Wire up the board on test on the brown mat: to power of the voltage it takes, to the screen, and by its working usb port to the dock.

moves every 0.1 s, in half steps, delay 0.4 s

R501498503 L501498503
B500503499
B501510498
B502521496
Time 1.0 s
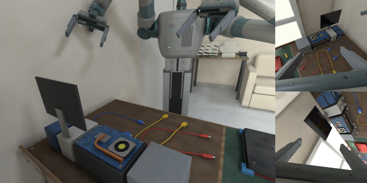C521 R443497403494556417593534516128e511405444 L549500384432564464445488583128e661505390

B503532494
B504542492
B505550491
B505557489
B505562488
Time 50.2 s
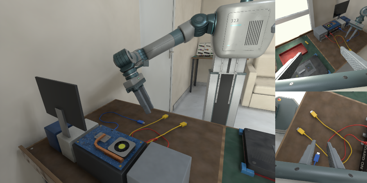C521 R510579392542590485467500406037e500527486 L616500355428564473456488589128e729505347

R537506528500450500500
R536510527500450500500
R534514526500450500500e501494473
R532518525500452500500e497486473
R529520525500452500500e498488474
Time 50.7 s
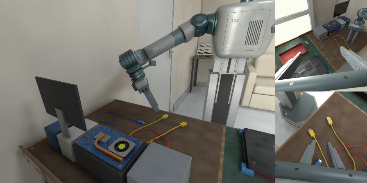C521 R519580398544590501503500400037e501528482 L616500355428564473456488589128e729505347

R526524523500452500500e499488472
R524526523500454500500e502494471
R520524518500460500500e501494473
R516520513500470500500e503498479
R510510508500480500500e501496482
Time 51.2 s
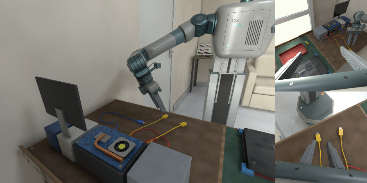C521 R525584404541590517539500408037e501527478 L616500355428564473456488589128e729505347

hold
hold
hold
hold
R504508505
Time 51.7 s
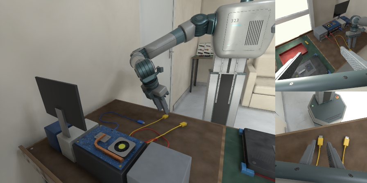C521 R528589406535590527561500420037e501526474 L616500355428564473456488589128e729505347

R508518507
R512532511500498500500
R514540512
R513538514
R510532510
R508516507
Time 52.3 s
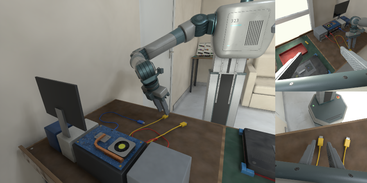C521 R529591407535590527561500421037e501526474 L616500355428564473456488589128e729505347

R504506505500498500500
R503500502
R502498501500500500463
R502498501
hold
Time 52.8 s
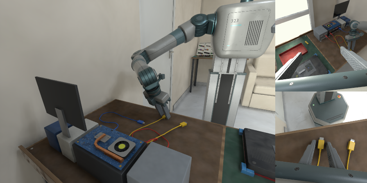C521 R531598409535590527562500421037e502529475 L616500355428564473456488589128e729505347

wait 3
R502488501
R499476497499504502500
R497468489500516500500
R493466480500530500500
R492466473500540500500
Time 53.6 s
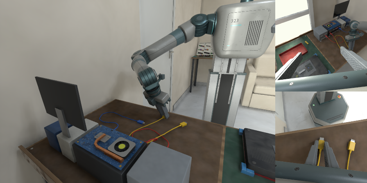C521 R531598409535589528562500422019e502529475 L616500355428564473456488589128e729505347

R495468468500546500500
R504474463500548500500
R513480464500548500500
R520484463500546500500
R522488464500546500500
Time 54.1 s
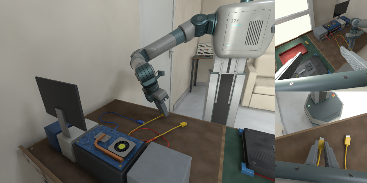C521 R529593406538590522550500414019e501527476 L616500355428564473456488589128e729505347

R525490463498548499500
R528492463498548499500
R529494461498548499500
R525494459500546500500
R522494457500546500500
